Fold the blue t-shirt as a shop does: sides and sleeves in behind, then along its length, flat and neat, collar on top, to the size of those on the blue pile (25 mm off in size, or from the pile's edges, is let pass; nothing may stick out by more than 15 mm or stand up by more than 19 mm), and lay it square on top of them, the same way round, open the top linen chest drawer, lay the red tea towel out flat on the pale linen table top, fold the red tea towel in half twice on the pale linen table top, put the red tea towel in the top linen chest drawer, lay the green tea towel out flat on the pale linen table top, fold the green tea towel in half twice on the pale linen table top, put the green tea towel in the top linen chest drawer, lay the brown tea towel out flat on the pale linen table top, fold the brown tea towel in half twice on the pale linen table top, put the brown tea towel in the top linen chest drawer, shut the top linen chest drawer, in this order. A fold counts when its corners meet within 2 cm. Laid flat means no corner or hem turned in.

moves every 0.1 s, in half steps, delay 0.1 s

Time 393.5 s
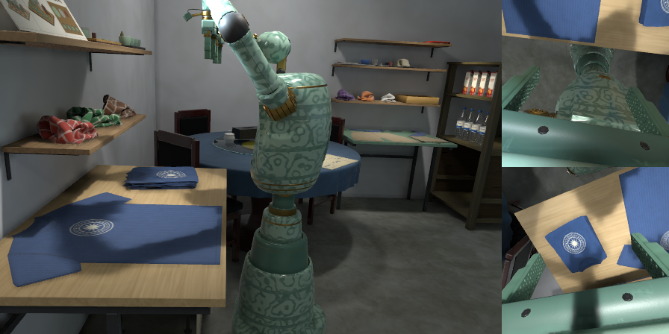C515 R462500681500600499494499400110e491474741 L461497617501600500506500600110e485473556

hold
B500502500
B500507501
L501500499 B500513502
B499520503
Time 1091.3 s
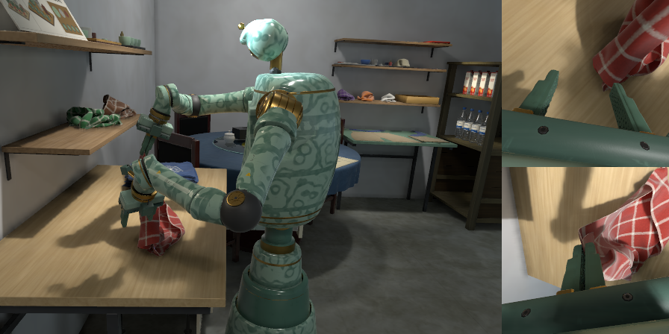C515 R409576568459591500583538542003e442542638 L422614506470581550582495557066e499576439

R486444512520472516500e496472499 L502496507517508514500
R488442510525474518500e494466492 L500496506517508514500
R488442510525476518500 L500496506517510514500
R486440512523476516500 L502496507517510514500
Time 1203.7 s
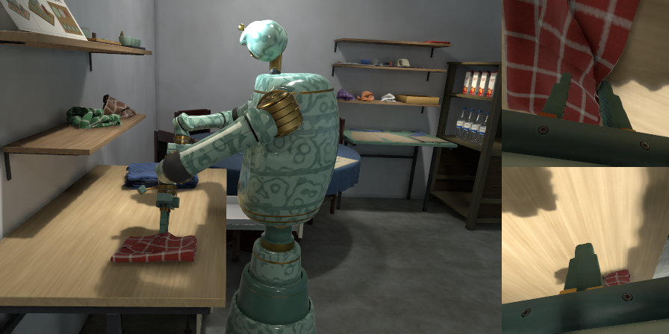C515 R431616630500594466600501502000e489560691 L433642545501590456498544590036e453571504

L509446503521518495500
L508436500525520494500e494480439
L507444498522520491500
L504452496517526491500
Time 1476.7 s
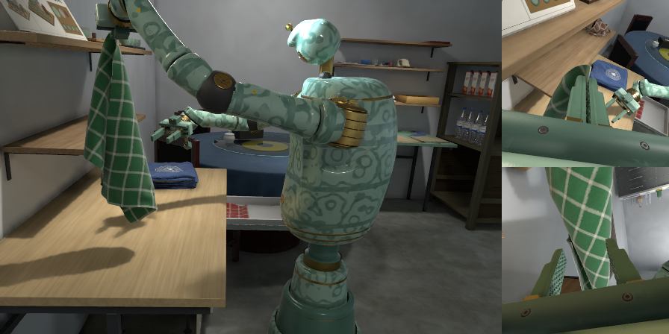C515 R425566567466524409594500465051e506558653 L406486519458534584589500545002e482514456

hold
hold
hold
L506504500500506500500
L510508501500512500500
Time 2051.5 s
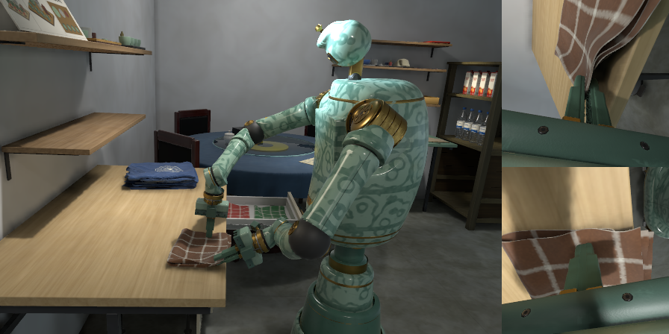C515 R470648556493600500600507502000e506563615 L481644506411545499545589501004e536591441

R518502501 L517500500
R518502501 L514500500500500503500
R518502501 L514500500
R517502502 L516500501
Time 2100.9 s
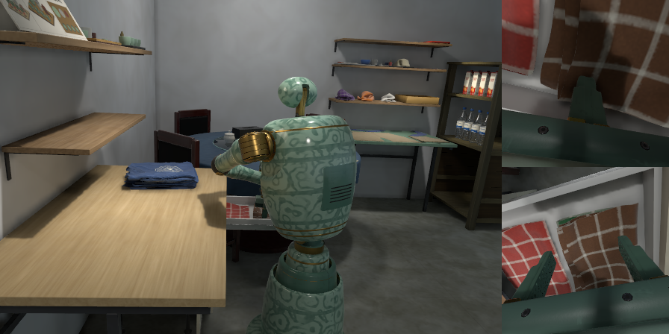C515 R532659749497600500600503503080e606594746 L525691694493600500600507503000e472609660

L492498500
L493500499
L496500499
hold
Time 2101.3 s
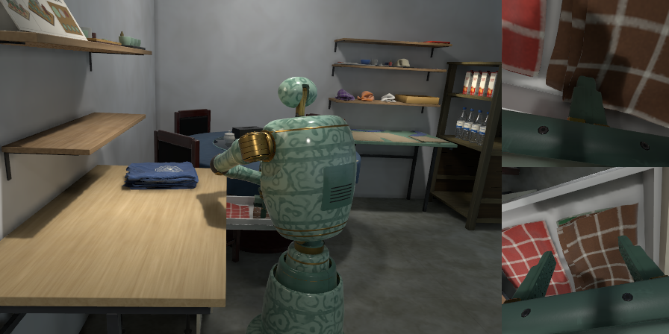C515 R532659749497600500600503503080e606594746 L524692694493600500600507503000e471609659

hold
L501482499
L501466499
L501462499
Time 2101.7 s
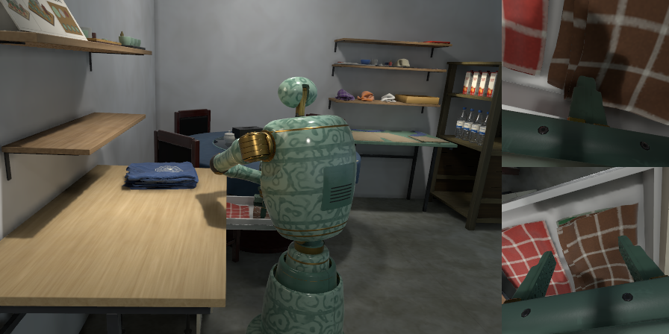C515 R532659749497600500600503503080e606594746 L524688694493600500600507503000e470607660

L506466500
L514468500
L527470501
L541474500
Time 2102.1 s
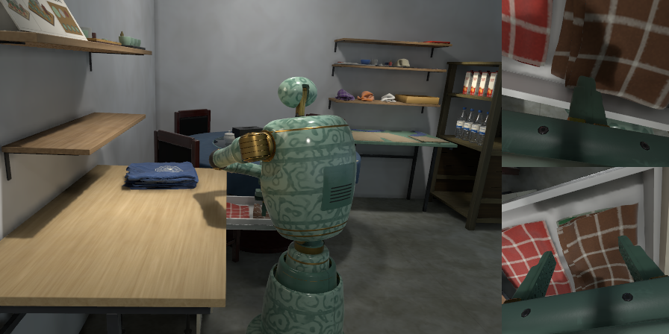C515 R532659749497600500600503503080e606594746 L527681694493600500600507504000e470603662

L550478500
L552484500
L555488500
L554496499
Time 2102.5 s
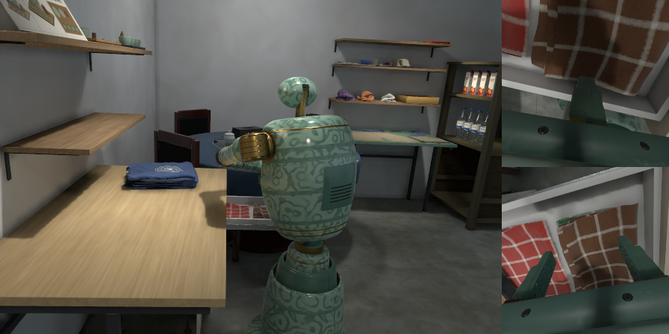C515 R532659749497600500600503503080e606594746 L537678695493600500600507503000e478601667

L551504502
L548510502
L547512500
L537514499
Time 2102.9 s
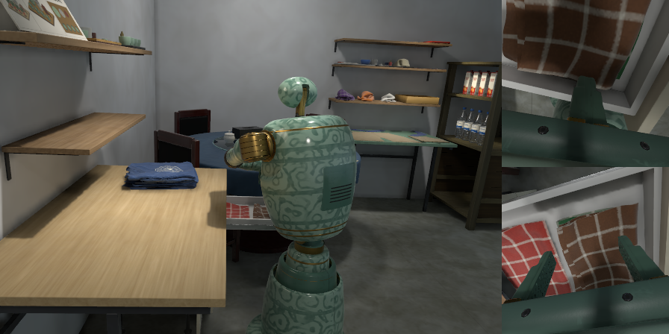C515 R532659749497600500600503503080e606594746 L548680695492600500600508503000e488603669

L524516501
L511518500
L504520498
L501522499
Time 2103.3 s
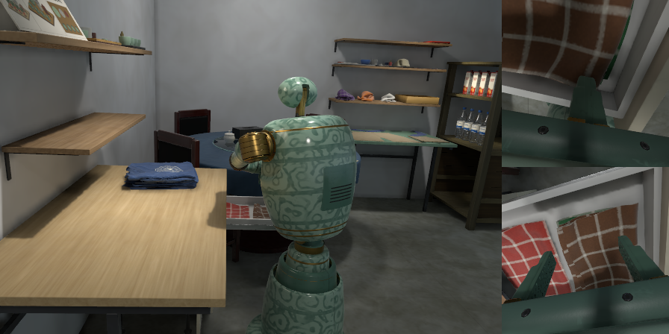C515 R532659749497600500600503503080e606594746 L551684695492600500600508503000e492606669

L500524500
L500524500
L500522500
L501518499e504520490
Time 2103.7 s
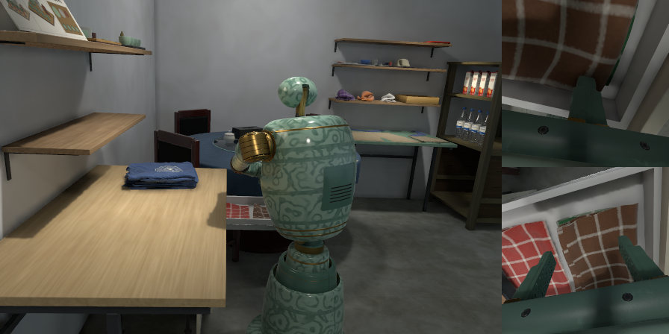C515 R532659749497600500600503503080e606594746 L551689695493600500600507503000e493609667

L499512499e501522487
L496508499e495520487
L492504500e491516489
L486502500
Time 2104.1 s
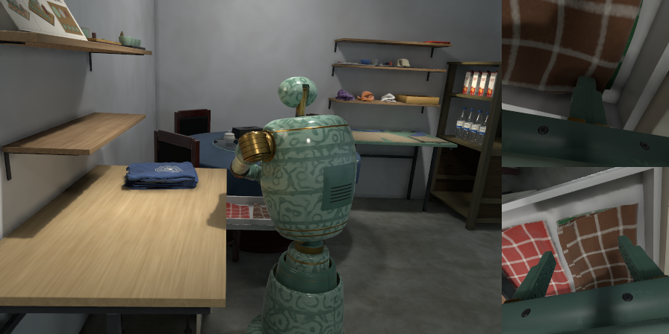C515 R532659749497600500600503503080e606594746 L550691695493600500600507503000e493614665

L482502499
L484502499
L484502499
L487500499
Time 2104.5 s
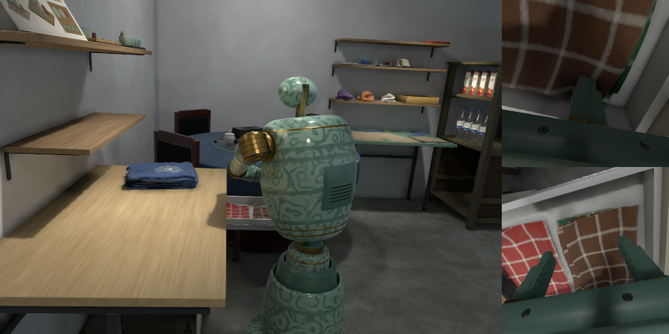C515 R532659749497600500600503503080e606594746 L547691695493600500600507503000e490614664

L487500499
L487502499
L486502498
L486502498
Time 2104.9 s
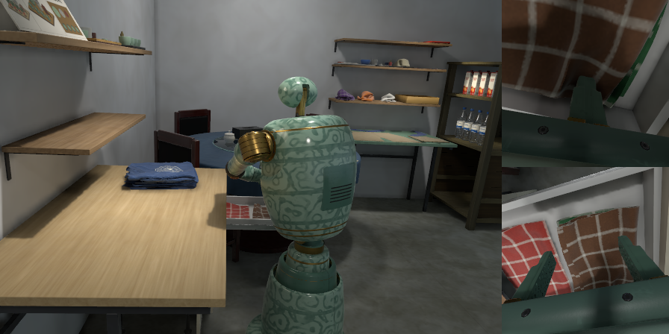C515 R532659749497600500600503503080e606594746 L544692695493600500600507503000e487614663

L487500499
hold
L497500500
hold
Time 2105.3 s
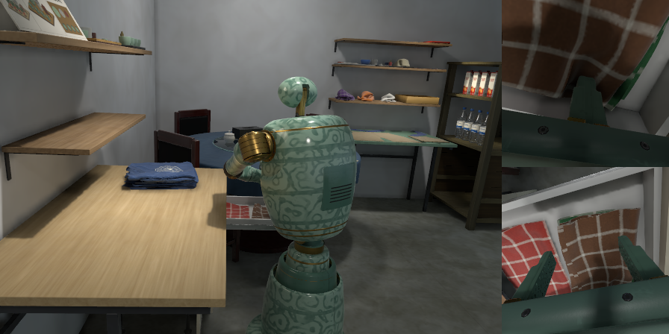C515 R532659749497600500600503503080e606594746 L542692695493600500600507503000e486614663

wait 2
L500502500
L500504500
L500504500
L500504500
L500506500
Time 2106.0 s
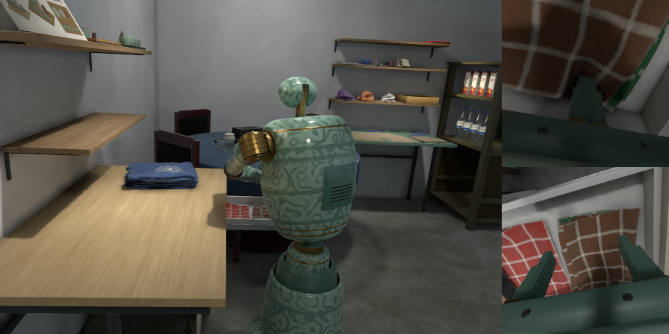C515 R532659749497600500600503503080e606594746 L542693695493600500600507503000e486614663

L499506499
hold
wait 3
L500502500
L501502501
